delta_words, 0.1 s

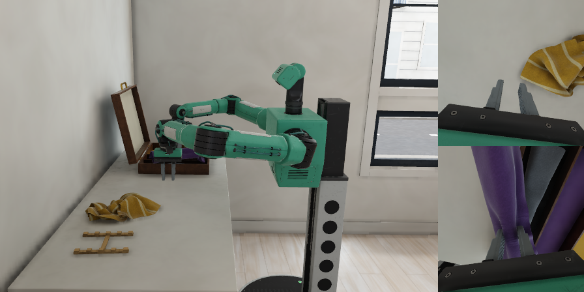R -210 555 2020, -1 100 -1, -46 1 89, 24. L -201 540 1538, 0 100 0, -100 0 -2, 28. Base. Camera 686, 0 25 97, 100 -2 0

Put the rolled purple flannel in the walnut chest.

R left 8 away 33 cw 7 close 5 L right 0 tipaway 0 B500500500
